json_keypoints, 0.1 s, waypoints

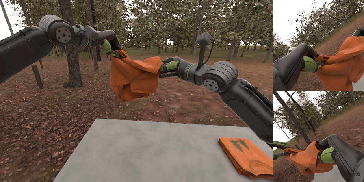R 594 -26 527, 32 91 -25, 94 -26 24, 0, tips 17 52 119, 23 61 127, 4 53 124, -13 50 122, -27 52 109. L 618 129 574, 57 -34 -75, -64 39 -67, 0, tips 22 -44 123, 22 -60 128, 1 -50 126, -13 -47 122, -28 -49 109. Base. Head 5 22. Camera 116 9 621, 92 8 -38, 9 -100 0
{"right": {"points": [556.0, -135.2, 557.1, 584.6, -23.0, 524.2, 603.4, -28.1, 529.0], "thumb": [17.4, 52.4, 119.0], "index": [23.0, 60.7, 126.7], "middle": [3.6, 52.9, 124.2], "ring": [-12.5, 50.0, 121.8], "little": [-27.2, 51.5, 109.4]}, "left": {"points": [549.6, 170.2, 663.8, 611.6, 132.8, 567.7, 624.4, 125.1, 581.0], "thumb": [21.6, -43.8, 122.6], "index": [21.6, -60.2, 128.0], "middle": [1.5, -49.9, 125.6], "ring": [-12.9, -47.2, 121.8], "little": [-27.7, -48.6, 109.4]}, "base": [0.0, 0.0, 0.000], "head": [0.088, 0.385]}

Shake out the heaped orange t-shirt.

{"right": {"points": [551.9, -126.9, 581.5, 587.7, -23.2, 531.8, 605.8, -28.0, 538.9], "thumb": [20.8, 78.9, 101.1], "index": [18.9, 30.6, 112.5], "middle": [4.4, 43.4, 118.6], "ring": [-12.5, 50.3, 121.7], "little": [-28.0, 52.4, 109.4]}, "left": {"points": [551.9, 170.0, 655.2, 609.7, 136.3, 555.1, 623.3, 128.5, 567.5], "thumb": [22.0, -81.2, 98.6], "index": [18.5, -25.0, 112.0], "middle": [5.4, -38.4, 118.7], "ring": [-12.8, -47.4, 121.8], "little": [-27.5, -49.0, 109.4]}, "base": [0.5, -0.7, 0.001], "head": [0.087, 0.388]}
